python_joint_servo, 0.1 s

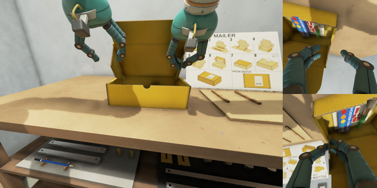R joints 141 50 -110 120 62 -65 27, 550 -46 133, 66 2 -75, 8 99 10, 0, tips 0 -9 145, 12 7 146, -12 5 146. L joints 122 76 -86 139 60 -81 17, 500 168 157, 65 3 -76, -16 98 -10, 52, tips 0 37 145, 12 -32 146, -12 -32 146. Torso joints 393. Base. Head 10 20. Camera 188 16 159, 93 16 -34, 17 -99 0
right.servo_j([2.463, 0.867, -1.919, 2.091, 1.076, -1.136, 0.476])
right.gripper.move(0.000)
right.move_thumb(0.000, -0.009, 0.145)
right.move_index(0.012, 0.007, 0.146)
right.move_middle(-0.012, 0.005, 0.146)
left.servo_j([2.130, 1.331, -1.507, 2.422, 1.039, -1.412, 0.291])
left.gripper.move(0.052)
left.move_thumb(0.000, 0.037, 0.145)
left.move_index(0.012, -0.032, 0.146)
left.move_middle(-0.012, -0.032, 0.146)
torso.move(0.393)
base.move(0.000, 0.000, 0.000)
head.move(0.173, 0.349)

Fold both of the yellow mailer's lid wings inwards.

right.servo_j([2.461, 0.864, -1.920, 2.088, 1.076, -1.136, 0.477])
right.move_thumb(0.000, 0.005, 0.138)
right.move_index(0.012, 0.000, 0.143)
right.move_middle(-0.012, -0.006, 0.141)
left.servo_j([2.117, 1.493, -1.492, 2.424, 1.093, -1.308, 0.108])
left.gripper.move(0.051)
left.move_thumb(0.000, 0.035, 0.146)
